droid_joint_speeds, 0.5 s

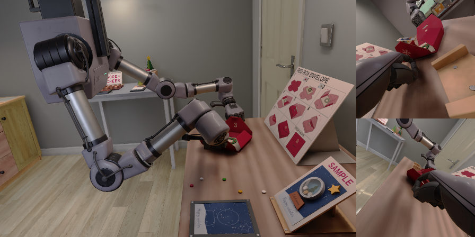R joints 9 11 114 61 -97 -48, 446 -157 47, 1 26 -96, 30 92 26, 0, tips 33 78 95, 26 110 121, 5 40 64, -11 38 59, -27 37 54. L joints 46 5 45 59 -90 -93, 617 143 -7, 7 -32 -94, 0 95 -32, 0, tips 33 -78 94, 26 -111 121, 5 -40 64, -11 -37 59, -27 -36 55. Torso joints 490. Base. Camera 315 -911 456, 3 94 -33, 99 -7 -10

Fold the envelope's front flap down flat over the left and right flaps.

[0.41, -0.22, -0.64, 0.07, -0.22, -0.44, 1.00, 0.000, 0.000, 0.000, 0.000, 0.000, 0.000, 0.000, 0.000, 0.000, 0.000, 0.000, 0.000, 0.000, 0.000, 0.000, -0.08, -0.02, 0.14, -0.01, -0.01, 0.06, 1.00, 0.000, 0.000, 0.000, 0.000, 0.000, 0.000, 0.000, 0.000, 0.000, 0.000, 0.000, 0.000, 0.000, 0.000, 0.000, 0.000, 0.000, 0.000, 0.000]
